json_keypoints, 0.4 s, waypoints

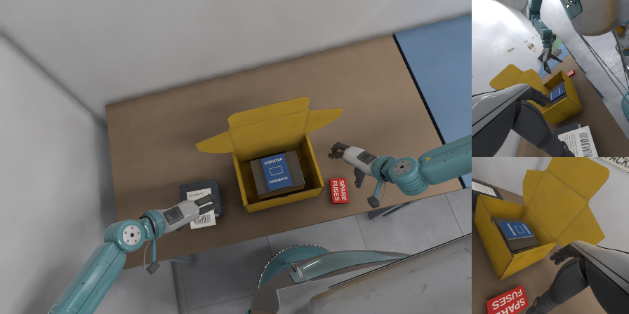R 363 -140 125, 3 12 -99, 92 39 7, 96, tips 15 -10 124, 21 104 125, 4 104 125. L 318 294 202, 13 -13 -98, -32 93 -17, 96, tips 15 12 123, 21 -106 124, 4 -106 125. Base. Camera 131 133 1096, 34 2 -94, -22 -97 -10
{"right": {"points": [359.9, -154.7, 244.2, 310.1, -162.7, 120.8, 416.4, -117.1, 129.5], "thumb": [15.0, -10.0, 123.7], "index": [20.9, 103.5, 125.0], "middle": [3.9, 103.7, 124.7]}, "left": {"points": [301.8, 309.5, 320.2, 299.0, 348.1, 192.6, 336.2, 239.9, 211.9], "thumb": [15.2, 12.0, 123.1], "index": [21.2, -105.7, 124.2], "middle": [4.1, -106.2, 125.3]}, "base": [0.0, 0.0, 0.000]}

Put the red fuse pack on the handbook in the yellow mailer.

{"right": {"points": [327.9, -157.5, 185.7, 275.2, -129.0, 66.7, 390.7, -140.0, 69.5], "thumb": [15.6, -10.3, 123.8], "index": [20.8, 103.8, 125.0], "middle": [4.0, 103.9, 124.7]}, "left": {"points": [302.0, 309.9, 320.0, 299.2, 348.5, 192.5, 336.4, 240.3, 211.7]}}
